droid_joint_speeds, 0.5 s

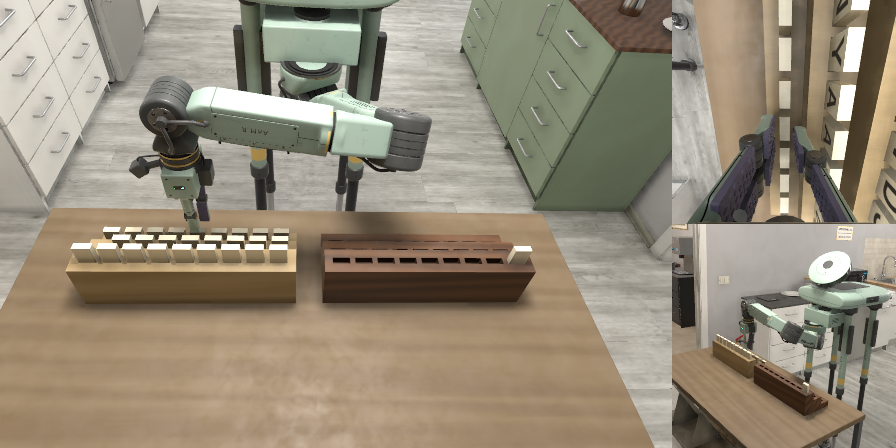R joints -31 110 70 118 63 97 -3, 544 -215 96, 0 0 -100, 100 0 0, 18. Torso joints 571. Base. Camera 1135 -19 742, -67 8 -74, 4 100 7

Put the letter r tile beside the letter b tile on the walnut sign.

[0.00, -0.08, 0.15, 0.10, 0.13, -0.11, -0.03, 0.85, 0.000, 0.000, 0.000, 0.000]
